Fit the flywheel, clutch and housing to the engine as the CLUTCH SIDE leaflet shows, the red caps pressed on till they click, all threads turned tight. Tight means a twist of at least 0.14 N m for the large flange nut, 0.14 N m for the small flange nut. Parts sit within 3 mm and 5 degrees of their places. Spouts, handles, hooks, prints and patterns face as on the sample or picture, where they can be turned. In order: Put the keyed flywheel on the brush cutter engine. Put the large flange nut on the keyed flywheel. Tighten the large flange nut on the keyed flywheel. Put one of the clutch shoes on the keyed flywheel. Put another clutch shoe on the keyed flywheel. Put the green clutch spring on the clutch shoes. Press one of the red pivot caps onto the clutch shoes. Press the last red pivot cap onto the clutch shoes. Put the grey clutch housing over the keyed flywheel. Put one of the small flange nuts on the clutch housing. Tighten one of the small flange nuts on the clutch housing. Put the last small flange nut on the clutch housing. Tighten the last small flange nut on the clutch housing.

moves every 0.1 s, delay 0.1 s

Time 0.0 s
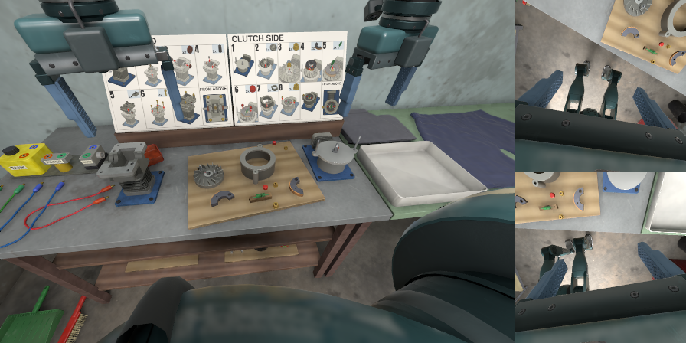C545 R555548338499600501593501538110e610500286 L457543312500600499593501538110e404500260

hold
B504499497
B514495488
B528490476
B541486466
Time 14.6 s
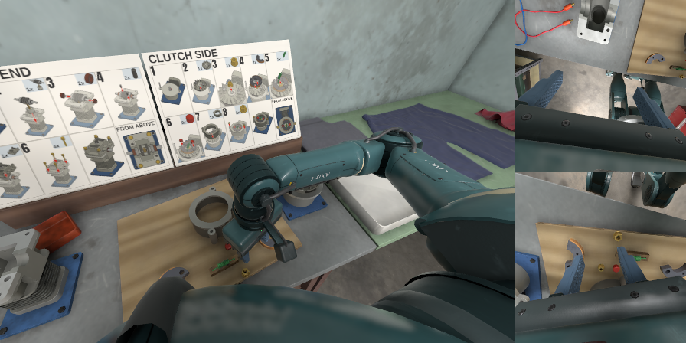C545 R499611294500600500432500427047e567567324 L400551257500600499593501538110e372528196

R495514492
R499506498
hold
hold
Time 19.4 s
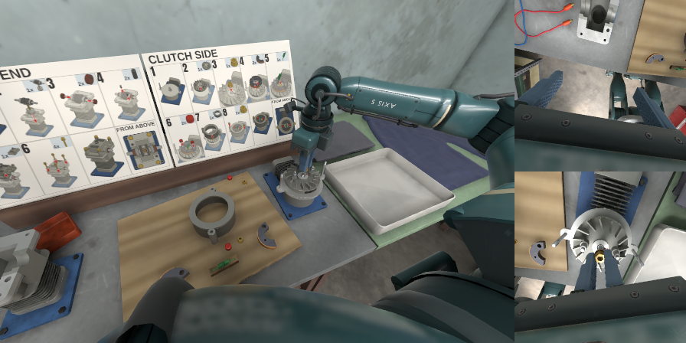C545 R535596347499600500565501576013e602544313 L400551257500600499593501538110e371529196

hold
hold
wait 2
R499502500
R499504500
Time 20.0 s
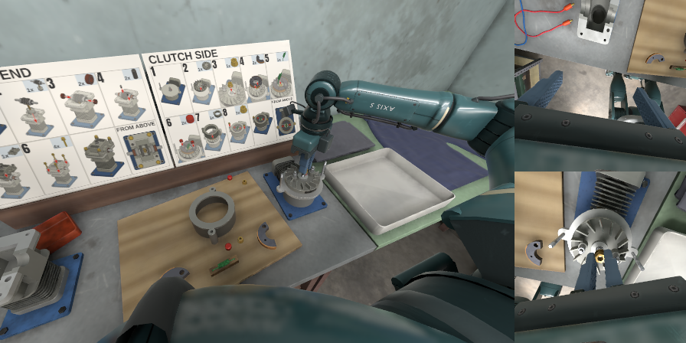C545 R535598347499600500564501577013e602545312 L400551257500600499593501538110e371529196

R499505500
R499505500
R500504500
R500503500
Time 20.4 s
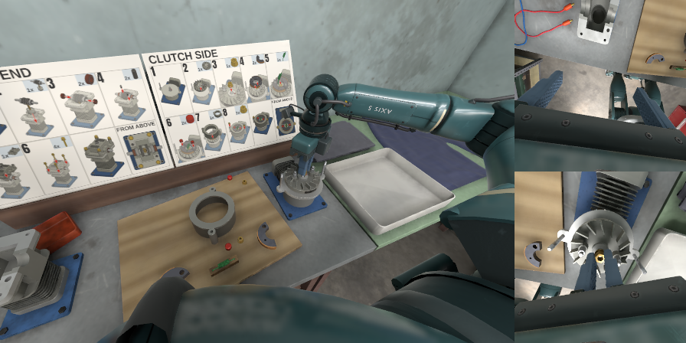C545 R534600347499600500564501577013e601546313 L400551257500600499593501538110e372529196

R500502500
hold
hold
R500501500500525500500
R500501500500550500500
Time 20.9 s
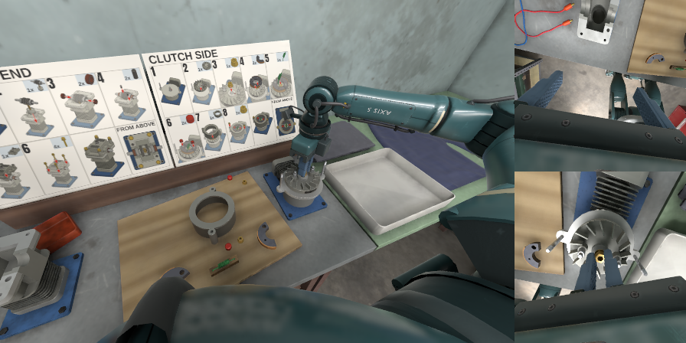C545 R535600347500600500564501577013e601546313 L400551257500600499593501538110e372529196

R500501500500558500500
R500501500500558500500e502498499
R500501500500559500500
R500501500500559500500
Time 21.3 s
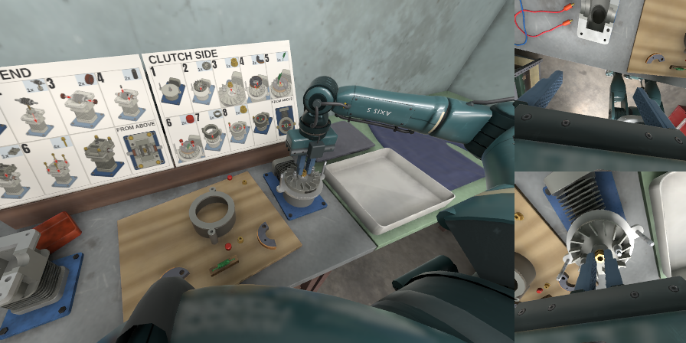C545 R535600347499600499600501507013e601546313 L400551257500600499593501538110e371529196

R500501500500559500500
R500501500500559500500
R500501500500559500500
R500501500500558500500e500499500
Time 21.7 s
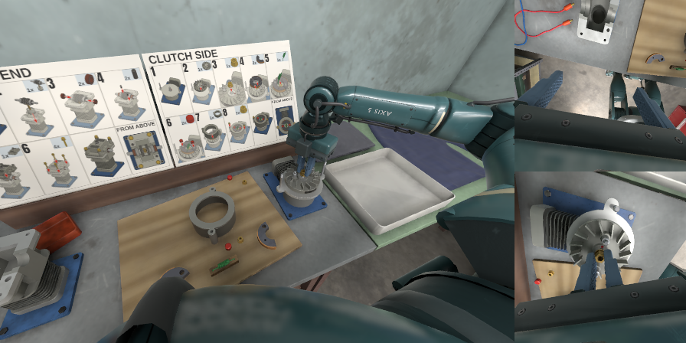C545 R535600347499600500567500426013e602547312 L400551257500600499593501538110e372529196

R500501500500558500500
R500501500500559500500
R500501499500559500500
R500500499500559500500
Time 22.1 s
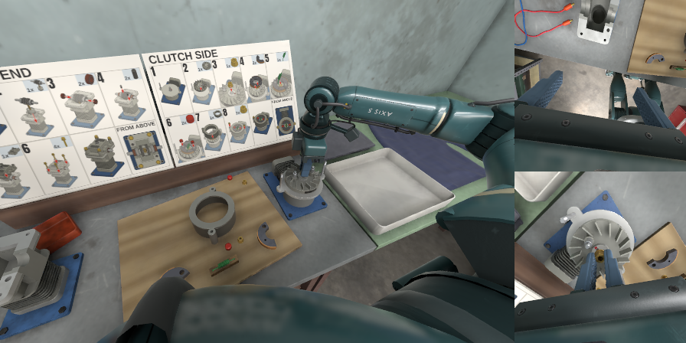C545 R535601347499600500484500401013e602547312 L400551257500600499593501538110e372529196

R500500500499559500500e499498501
R500500500499559500500
R499499500500559500500
R499499500499559500500
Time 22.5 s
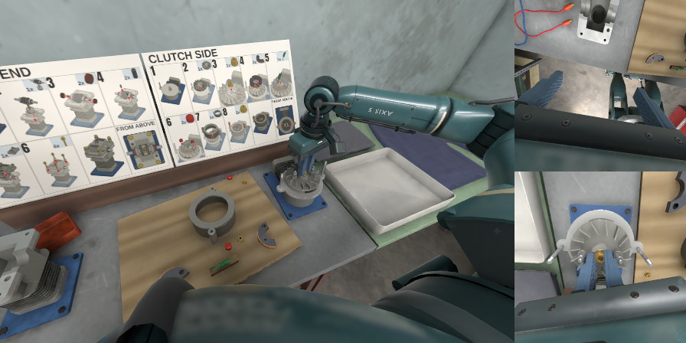C545 R535600347499600500413499451013e602546312 L400551257500600499593501538110e372528196

R499499500499558500500
R499498500500558500500
R499498500500559500500e499498501
R499498500500559500500
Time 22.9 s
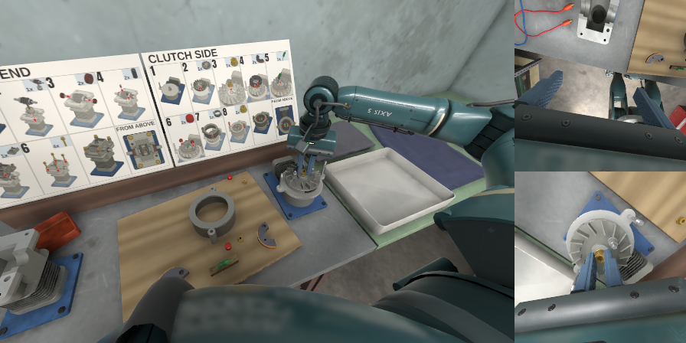C545 R535600347499600500407499537013e602547312 L400550257500600499593501538110e371528196

R500497500500559500500
R500497500500559500500
R500497500500557500500
R499496500500551500500e499497501
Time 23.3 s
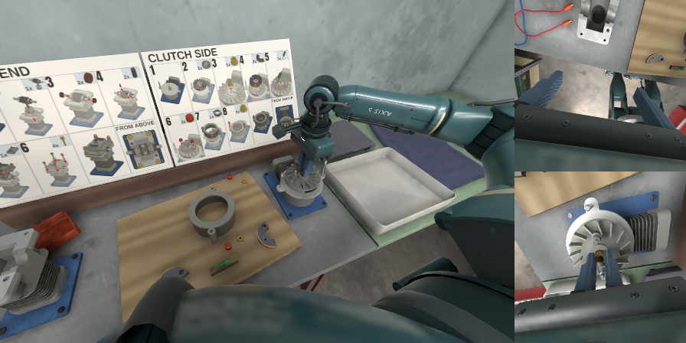C545 R535600347499600500471500596013e602547312 L400550257500600499593501538110e371528196

R499496500500531500500
R500496500500511500500
hold
hold
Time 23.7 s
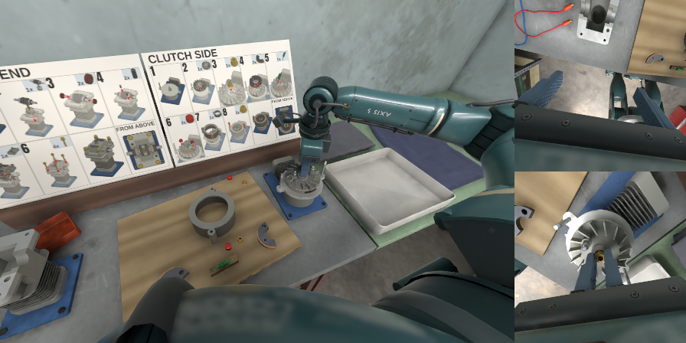C545 R535600347500600500520500598013e601547312 L400551257500600499593501538110e371528196

R500493500500500500510
R500489500500496500505
R500486499500475500500
R500490499499453500500
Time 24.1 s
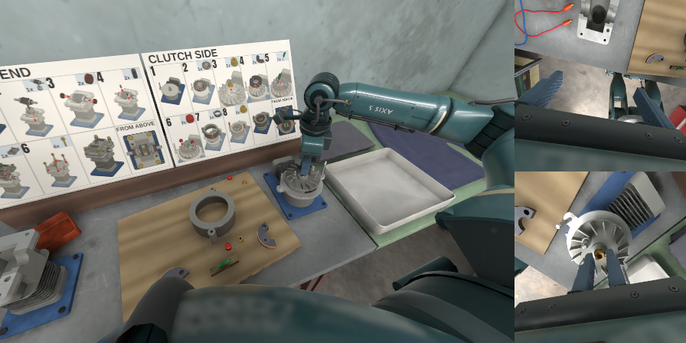C545 R534598347499600501518500598018e602547313 L400551257500600499593501538110e372528196

R500495500499443499500
R500499500500441500500
R500500500500441500500
R500500500500441500500e499497501
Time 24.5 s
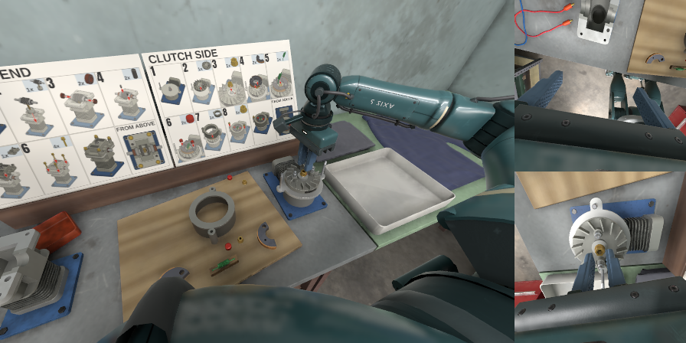C545 R534595347499600500442500582018e601546313 L400551257500600499593501538110e372529196

R500501500500441500500
R501500500500442500500
R500500500500442500500
R500500500500441500500
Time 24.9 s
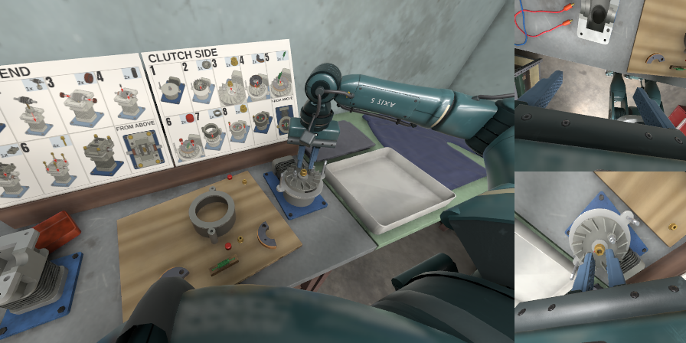C545 R535594347499600500400499506018e601545313 L400550257500600499593500538110e372528196

R500500500500441500500
R500500500500441500500e502497499
R500500500500441501500
R500500500500442501500
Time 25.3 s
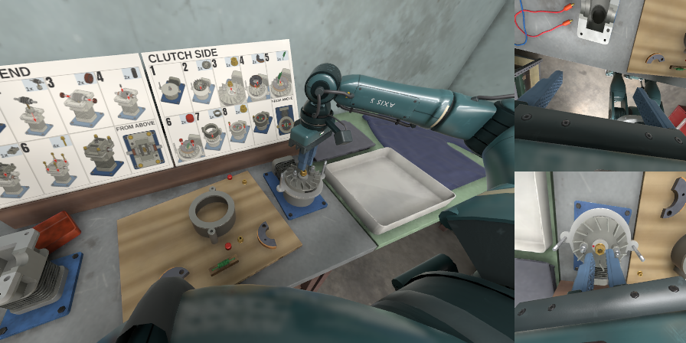C545 R534595347500600500433500425018e601545313 L400550257500600499593501538110e372528196

R500500500500442500500
R500500500500441500500
R500500500500441500500
R500500500500441500500
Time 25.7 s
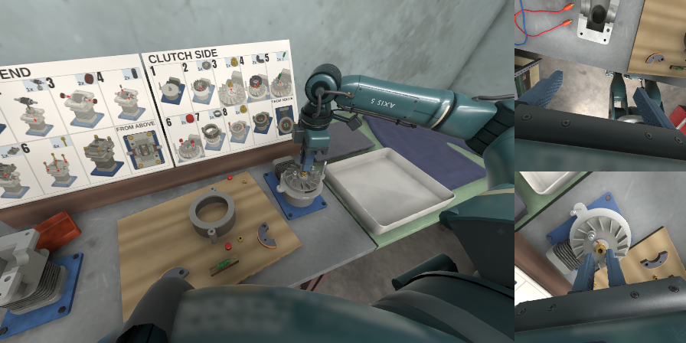C545 R534595347499600500516500401018e601545313 L400551257500600499593501538110e372528196

R500500500500441500500e499497501
R500500500500441500500
R500500500500441500500
R500501500500443500500
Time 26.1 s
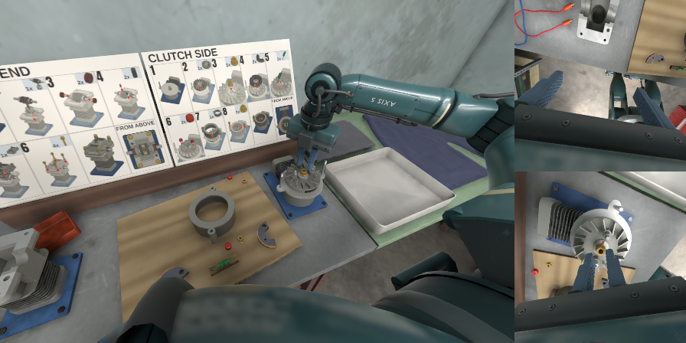C545 R534594347499600500588500452018e601544313 L400550257500600499593500538110e372528196

R500505500500450500500
R500509500500459500500
R500511500500476500500
R500512500
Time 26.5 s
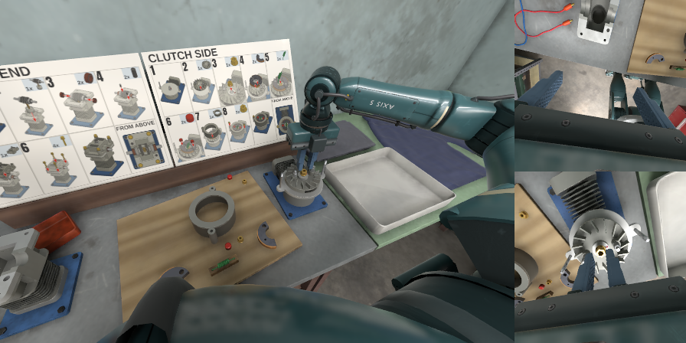C545 R534596347499600500597501525018e601546313 L400550257500600499593501538110e372528196

R500508500
hold
hold
R500500499500500500481
hold
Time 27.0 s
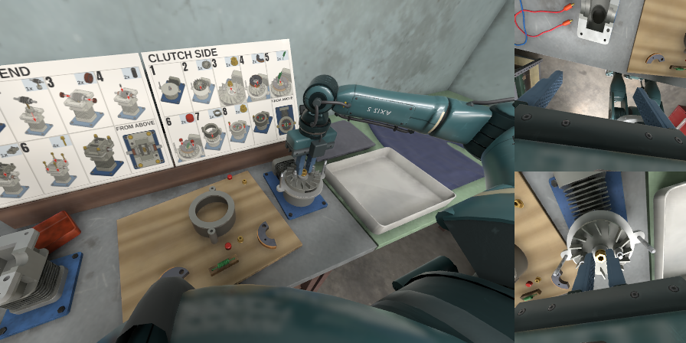C545 R534600347499600500595501532018e601547313 L400550257500600499593501538110e372528196

R500500500
hold
R499500500500504500500
R499500500500525500500e499496501
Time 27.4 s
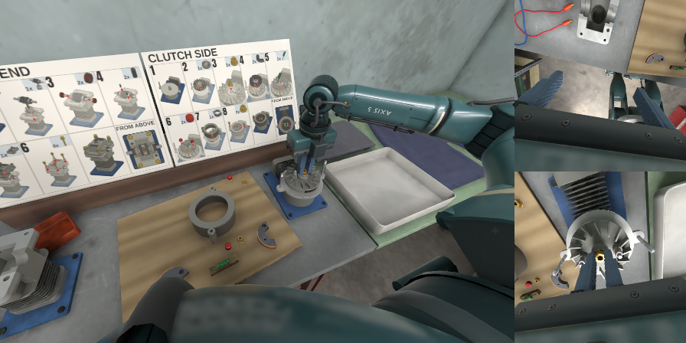C545 R535600347500600500595500532014e601547313 L400550257500600499593501538110e371528196

R499500500500547500500
R499500500500557500500
R499500500500559500500
R499500500500559500500
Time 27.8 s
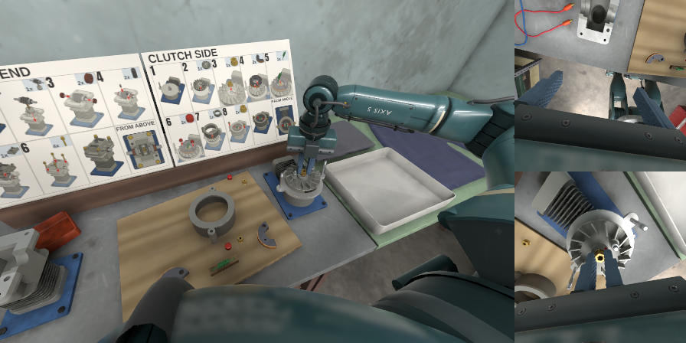C545 R535600347500600500596500473013e601546313 L400550257500600499593501538110e371528196

R499500500500559500500
R499500500500559500500
R499500500500559500500e500499500
R499500500500559500500
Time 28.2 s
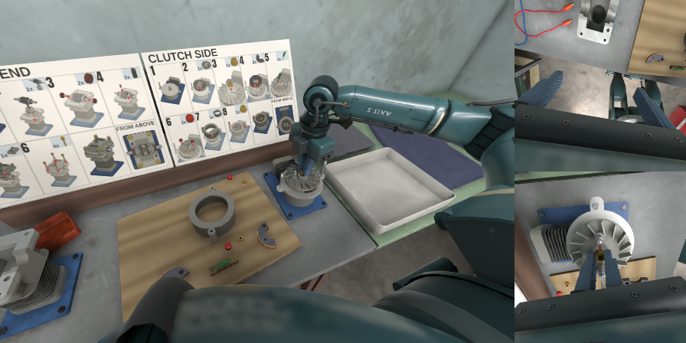C545 R535600347499600500540500408013e601547313 L400550257500600499593501538110e371528196

R499500500500559500500
R499500500500559500500
R499500500500560500500
R499500500500560500500e499498501
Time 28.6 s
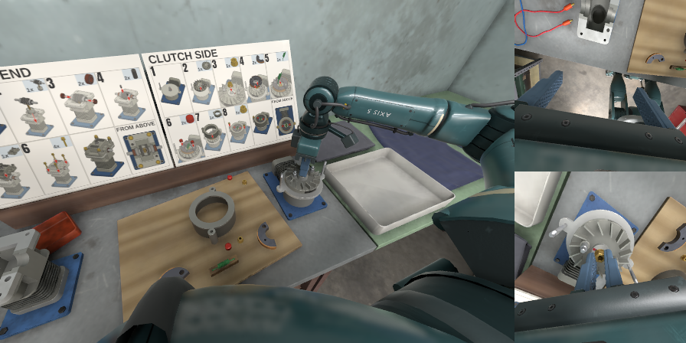C545 R535601347499600500453499412013e601548312 L400551257500600499593501538110e371529196

R499500500500559500500
R499500500500559500500
R499500500500558500500
R499500500500558500500
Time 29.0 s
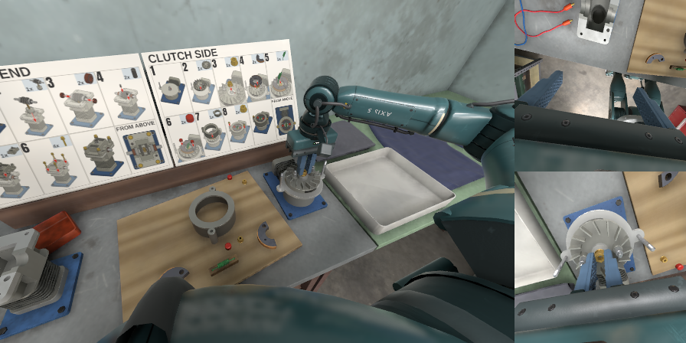C545 R535600347499600500402499483013e601547312 L400550257500600499593501538110e371528196

R499500500500559500500
R499500500500559500500e500499500
R499500500500559500500
R499500500500558500500
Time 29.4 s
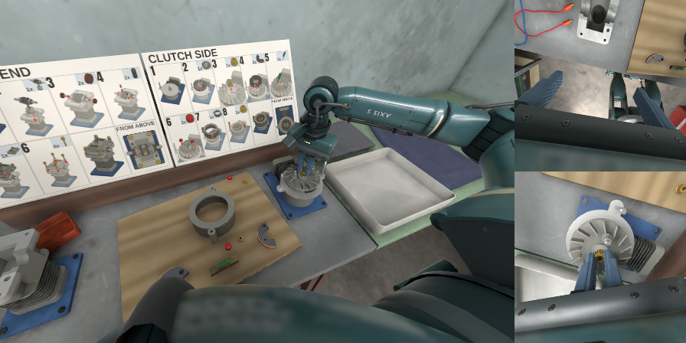C545 R535601347499600500425500566013e601548312 L400551257500600499593501538110e371528196

R499500500500557500500
R499500500500551500500
R499500500500541500500
R499500500500523500500
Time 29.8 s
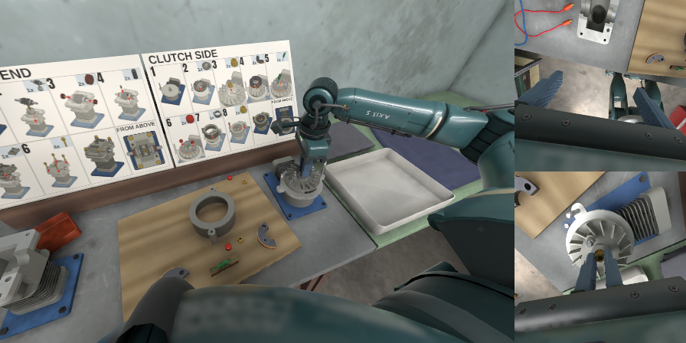C545 R535601347500600500499500600013e601549312 L400551257500600499593501538110e371529196

R499500500500508500500
hold
hold
R499495500500499500510e500495501
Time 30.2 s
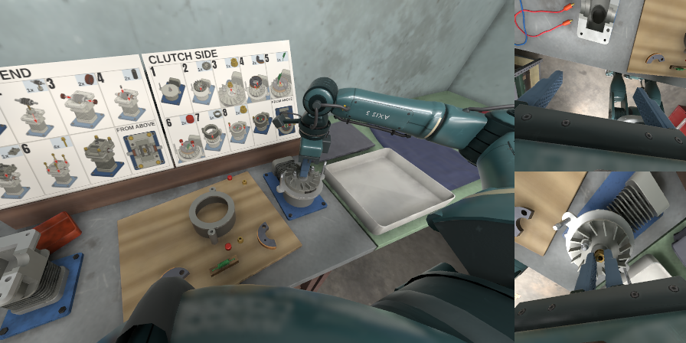C545 R535601347500600500521500598013e601550312 L400551257500600499593501538110e371529196

R499490500500495500505
R500487500500475500500
R501488500500453500500
R501493501500443500500
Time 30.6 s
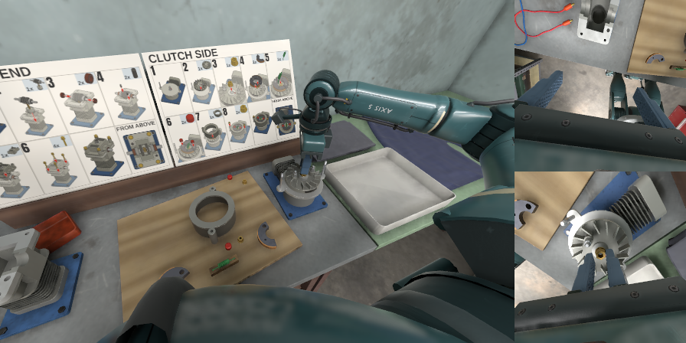C545 R534597347500600500504500600018e601547313 L400550257500600499593500538110e372528196

R500498500500441500500
R500500500500441500500
R500500500500441500500e500498500
R500500500500441500500
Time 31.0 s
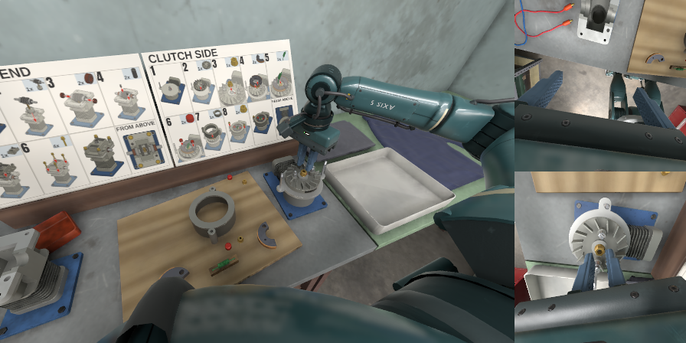C545 R534595347499600500425499567018e601547313 L400550257500600499593501538110e372528196

R500500500500442500500
R500501500500442500500
R500500500500441500500
R500500500500441500500e499497501
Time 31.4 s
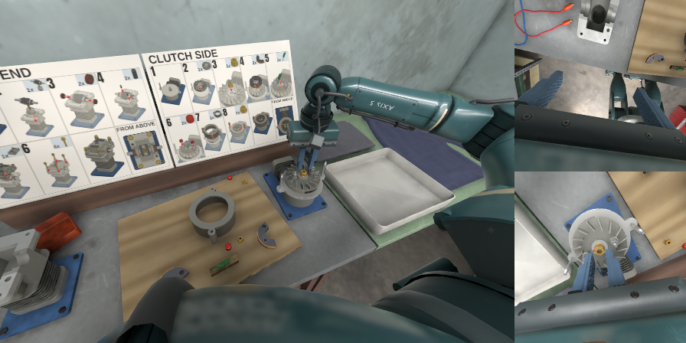C545 R534595347499600500401499484018e601547313 L400551257500600499593501538110e372529196

R500500500500442500500
R500500500501441500500
R500500500500441500500
R500500500500442500500
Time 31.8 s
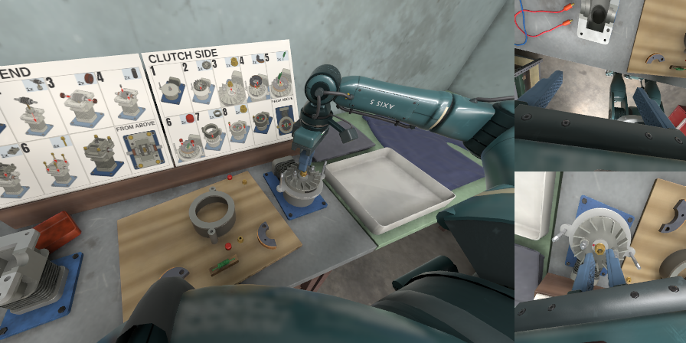C545 R534595347499600500452500412018e601546313 L400551257500600499593501538110e372528196

R500500500500441500500
R501500500500441500500e500497500
R500500500500441500500
R500500500500441500500
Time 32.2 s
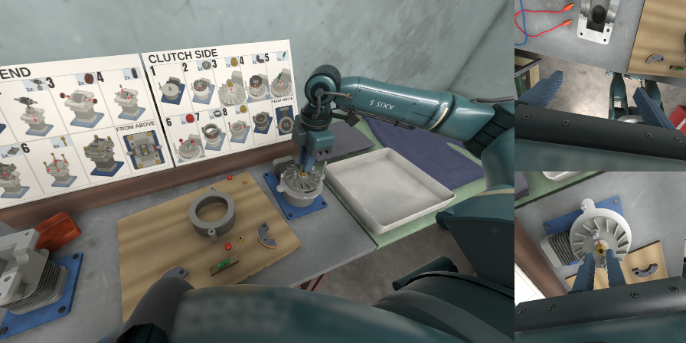C545 R535595347500600500538500408018e601546313 L400551257500600499593501538110e371528196

R500500500500441500500
R500500500500442500500
R500501500500443500500
R500504500500449500500
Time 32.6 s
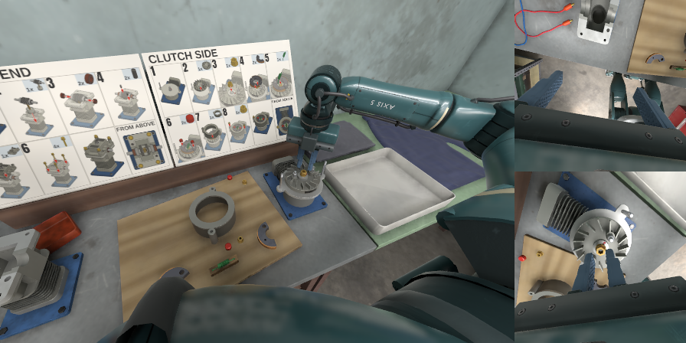C545 R534595347499600500596501472018e601546313 L400551257500600499593501538110e372528196

R500509500500460500500e500499500
R500512500500477500500
R500511500500492500500
R500507500
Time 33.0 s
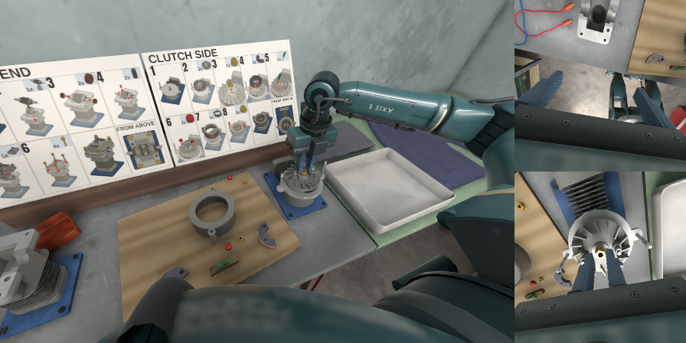C545 R534598347499600500595501531018e602546313 L400551257500600499593501538110e372528196

R500503500
hold
hold
R500500500500500500481
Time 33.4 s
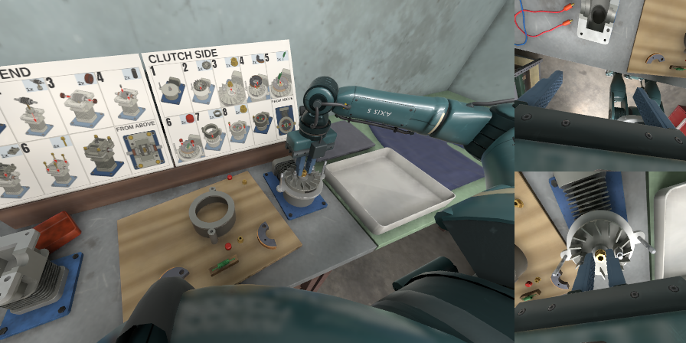C545 R534600347499600500595501532018e602547312 L400551257500600499593501538110e372528196

hold
hold
hold
R500500500500504500500
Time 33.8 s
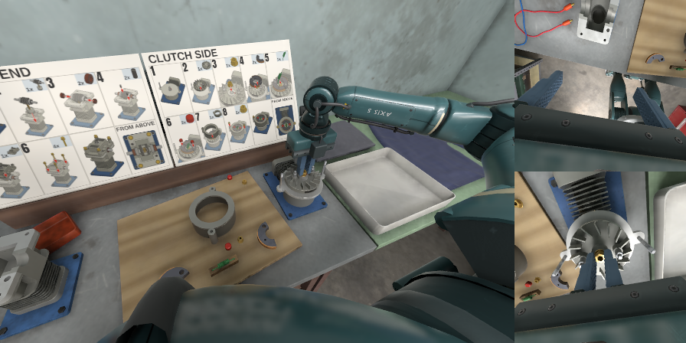C545 R535600347499600500595501532014e602547312 L400551257500600499593501538110e371528196

R499500500500525500500
R499500500500547500500
R499500500500557500500
R499500500500559500500
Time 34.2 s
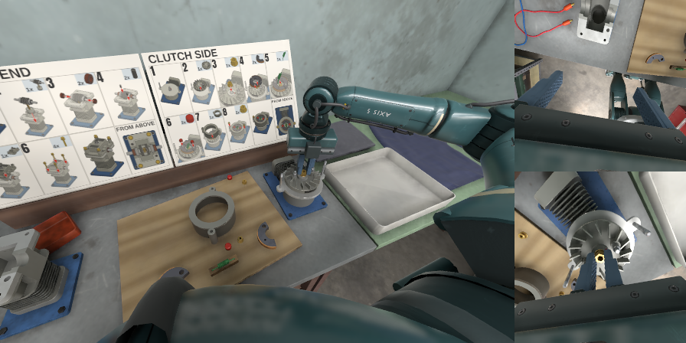C545 R535601347500600500599500484013e601547313 L400551257500600499593501538110e371528196

R499500500500559500500
R499500500500559500500e499498501
R499500500500559501500
R499500500500559501500
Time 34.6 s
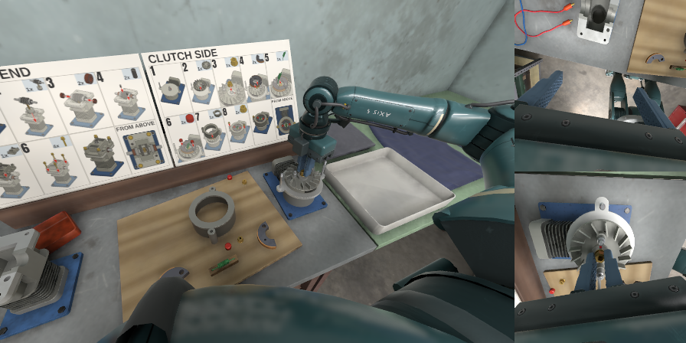C545 R535600347500600500549500413013e601548313 L400550257500600499593501538110e371528196

R499500500500559500500
R499500500500558500500
R499500500500559501500
R499500500500559501500e500498500
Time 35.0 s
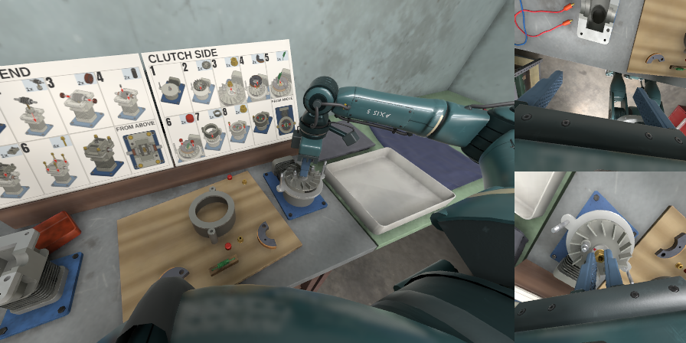C545 R535600347500600500463500407013e601548312 L400550257500600499593501538110e371528196

R499500501500559500500
R499500501500559500500
R499500501500559500500
R499500501500558500500
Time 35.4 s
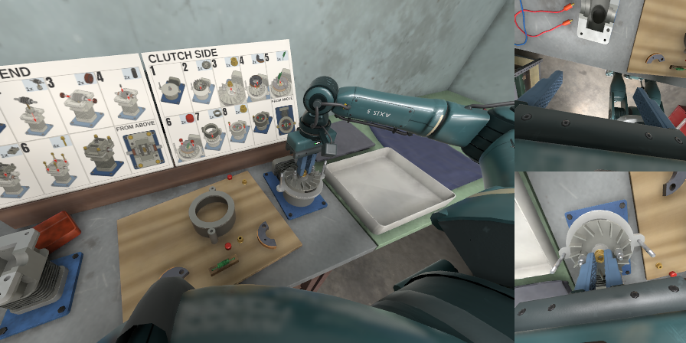C545 R535600347500600500404499472013e601548313 L400550257500600499593501538110e371528196

R499500501500558500500
R499500501500559500500
R499500501500559500500e500499500
R499500501500559500500
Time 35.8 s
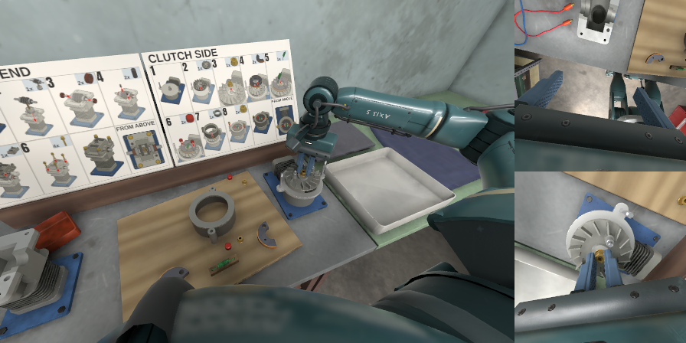C545 R535601347499600500418500557013e601549312 L400550257500600499593501538110e371528196

R499500501500559500500
R500500501500558500500
R500500501500551500500
R500500500500541500500
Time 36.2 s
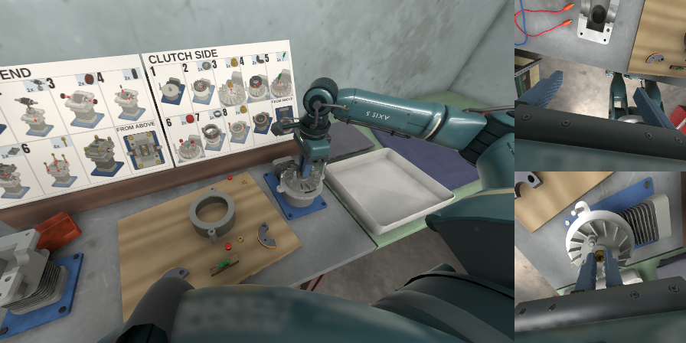C545 R535601347499600500491500600013e601550312 L400551257500600499593501538110e371529196

R500500500500523500500
hold
R499500500500501500500
hold
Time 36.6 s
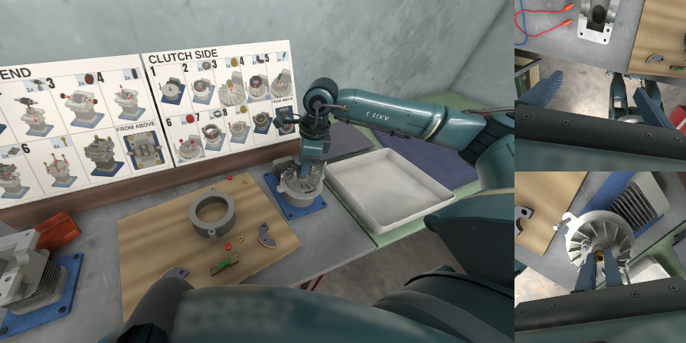C545 R535601347499600500520500598013e601551312 L400551257500600499593501538110e371529196

hold
R500495500500500500510
R500490500500496500505
R500486500500475500500e500493501
R500488500500453500500e500493501
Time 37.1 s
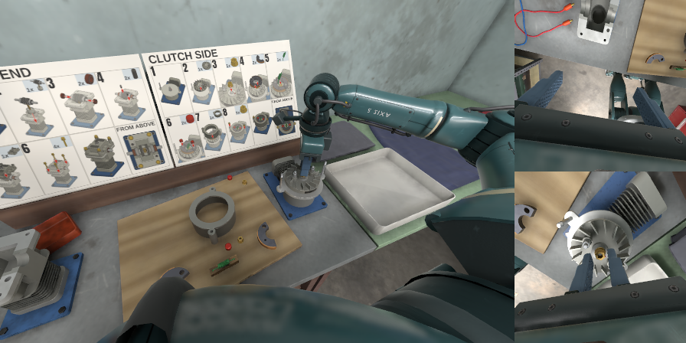C545 R534598347499600500513500599019e601550312 L400551257500600499593501538110e372529196

R500493500500443500500e500494501
R500498500500442499500
R500500500500441500500
R500500500500441500500
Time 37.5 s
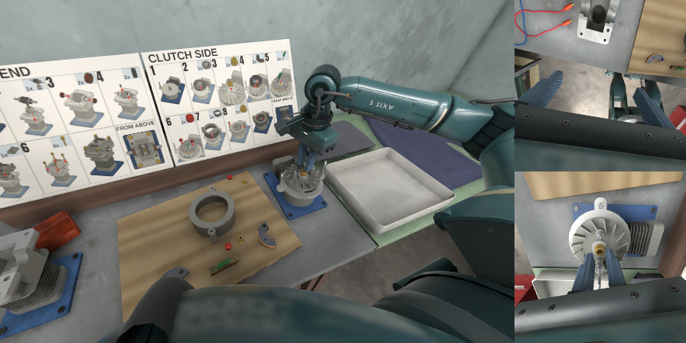C545 R534595347500600500434500575018e601547313 L400550257500600499593500538110e372528196

R501500500500442500500
R500500500500441500500
R500500500500441500500
R500500500500441500500
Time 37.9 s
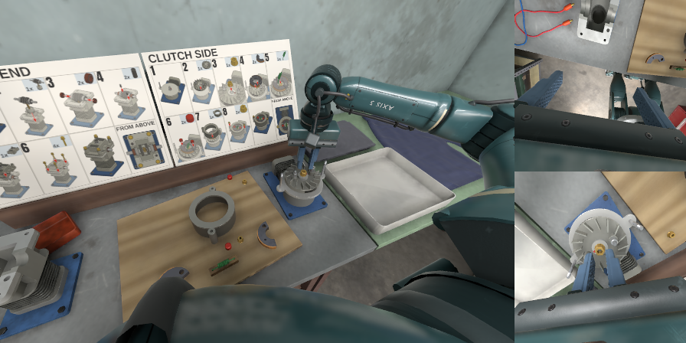C545 R534595347499600500400499494018e601548313 L400550257500600499593501538110e372528196

R500500500500442500500e502497499
R500500500500441500500
R500500500500441500500
R500501500500441500500
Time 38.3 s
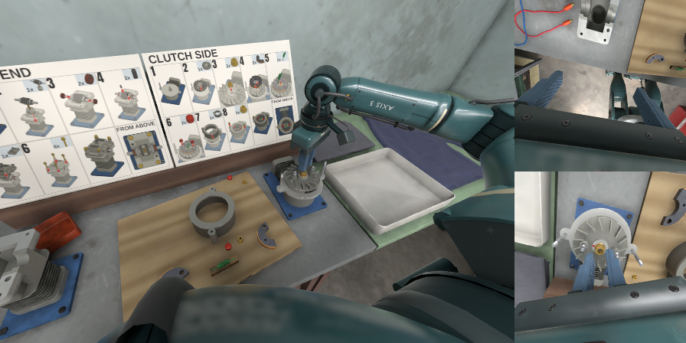C545 R534595347500600500442500419018e601547313 L400551257500600499593501538110e372528196

R500500500500441500500
R500500500500441500500
R500500500500441500500
R500500500500441500500e500498500
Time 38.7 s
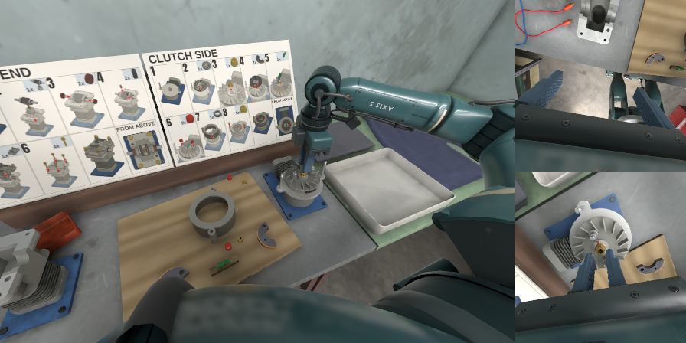C545 R535596347500600500528500404018e601548313 L400551257500600499593501538110e371529196

R500500500500442500500
R500500500500442500500
R500500500500441500500
R500501500500442500500
